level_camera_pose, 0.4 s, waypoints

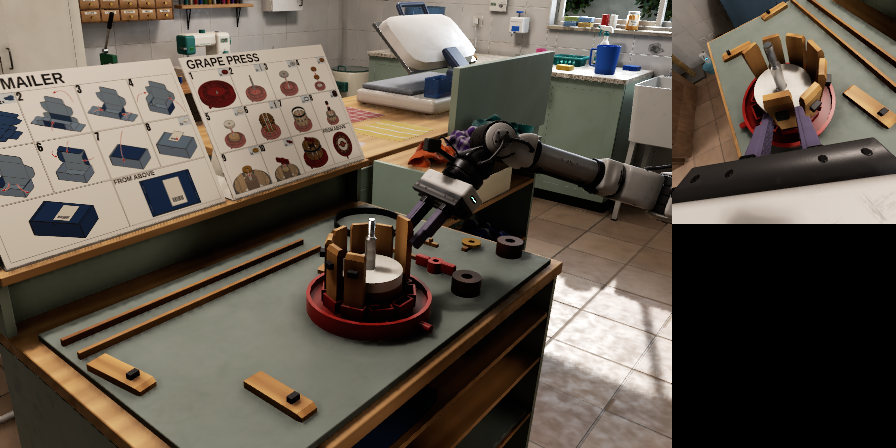R 132 402 946, -65 64 -40, -52 0 85, 31. Base. Camera 1412, 1 37 93, 100 -2 0
R533601487435564460448500585031 B500500500

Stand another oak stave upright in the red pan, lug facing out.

R533606486435564460448500585000
